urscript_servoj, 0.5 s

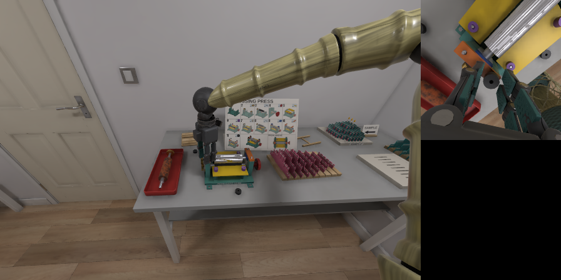R joints 139 25 55 116 128 66 130, 591 -8 134, 0 0 -100, -87 -49 0, 34. Torso joints 462. Base. Camera 139 -4 511, 83 -3 -55, -4 -100 0
servoj([2.4246, 0.4366, 0.9578, 2.0317, 2.2306, 1.1513, 2.2641])
rq_move(178)
set_torso([0.462])
set_base([0.000, 0.000, 0.0000])

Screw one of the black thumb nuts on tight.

servoj([2.2656, 0.5176, 1.1465, 2.0333, 2.0969, 1.2947, 1.2923])
rq_move(177)
set_base([0.000, 0.000, -0.0003])
